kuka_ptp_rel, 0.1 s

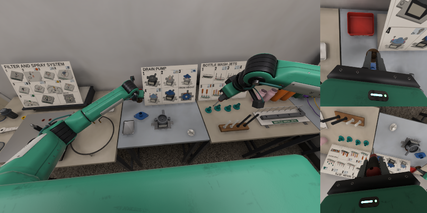R joints 107 76 -106 135 -106 81 -141, 466 -347 1216, 34 -8 -94, -33 92 -20, 33. L joints 50 24 -64 85 -145 72 44, 702 94 987, 45 -9 -89, -18 -98 1, 15. Torso joints 839. Base. Head -5 53. Camera 130 -8 1622, 60 -6 -80, -9 -100 0

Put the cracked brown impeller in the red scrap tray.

R: GRIP(0.0)
L: PTP_REL {A1 1.16, A2 -0.86, A3 0.46, A4 -4.16, A5 0.61, A6 -1.24, A7 -1.36}
L: GRIP(0.0)
